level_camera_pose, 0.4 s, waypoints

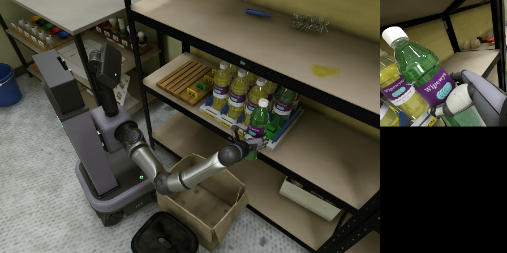R 254 811 707, 13 32 94, 98 9 -17, 58, tips 11 6 105, 17 76 106, 3 77 106, -11 78 102. Base. Camera 1521, 0 74 67, 100 0 0
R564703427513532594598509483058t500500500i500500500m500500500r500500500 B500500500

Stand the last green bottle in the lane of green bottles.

R581687442515508599599502485043t505527496i500483500m501492500r500494500
